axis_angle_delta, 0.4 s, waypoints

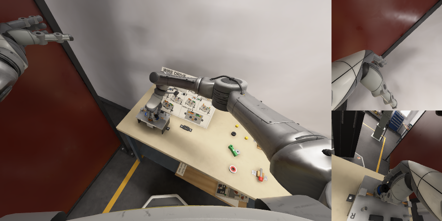R 610 36 127, 1 -1 -100, -70 71 -1, 22, tips 15 29 135, 26 67 136, 7 68 135, -11 43 71. L 551 293 634, 83 -56 -10, -56 -82 -7, 104, tips 9 10 133, 25 -112 135, 6 -113 135, -11 -113 131. Base. Camera 131 1 781, 62 -4 -78, -5 -100 0

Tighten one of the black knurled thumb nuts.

right position: 0.0 -0.3 -0.1; rotation: 0.01 -0.01 -1.00 45.9; gripper: 0.4; thumb: 0.2 2.3 -0.7; index: -0.2 -1.1 -0.4; middle: -0.1 -1.3 -0.5; ring: 0.0 0.0 -0.3
left position: 0.0 -0.3 0.1; rotation: 0.92 0.34 0.17 0.2
base: 0.0 0.0 0.0
